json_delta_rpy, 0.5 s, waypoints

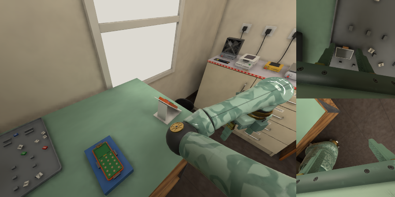R 402 -424 47, 0 0 -100, 2 -100 0, 110. L 344 448 27, 0 0 -100, 82 57 0, 52. Base. Camera 205 -18 459, 75 -17 -63, -21 -98 0

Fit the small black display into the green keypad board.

{"left": {"position": {"x": 11.8, "y": -18.8, "z": 14.5}, "rotation": {"roll": 10.1, "pitch": 6.2, "yaw": 1.3}, "grip": 0.54}, "base": {"forward": -0.1, "left": 0.1, "turn_left": 0.0}}
